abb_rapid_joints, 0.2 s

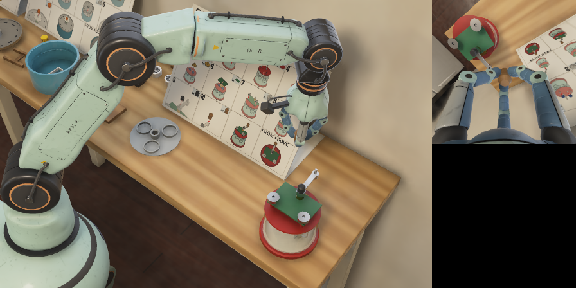R joints 46 25 68 7 83 -75, 390 -382 238, -3 3 -100, 88 47 -1, 14, tips 0 -14 145, 14 8 146, -13 8 145. Torso joints 249. Base. Camera -356 -758 1170, 50 41 -76, 63 -78 0
MoveAbsJ [45.7,25.5,67.6,6.5,82.6,-74.6], vmax, fine, tool0;
g_MoveTo 14.0;
Set_thumb [0.0,-14.3,144.9];
Set_index [13.8,7.8,145.5];
Set_middle [-12.6,7.6,145.3];
Set_torso [249.0];
Set_base [0.0,0.0,0.0];

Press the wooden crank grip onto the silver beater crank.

MoveAbsJ [48.5,31.1,61.0,6.7,83.3,-77.5], vmax, fine, tool0;
g_MoveTo 0.4;
Set_thumb [0.0,-1.0,137.9];
Set_index [-5.1,-2.4,134.2];
Set_middle [5.2,0.2,135.3];
Set_base [0.0,0.1,0.0];
